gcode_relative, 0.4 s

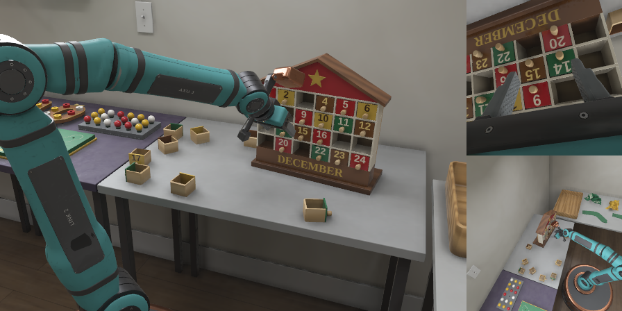R 599 -157 178, 75 -5 -66, 7 100 0, 70. Base. Camera -515 -685 671, 77 47 -43, 52 -85 1

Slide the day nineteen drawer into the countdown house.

G91 G1 X10.6 Y77.8 Z26.2 A0.6 B6.3 C-7.7 S69.6
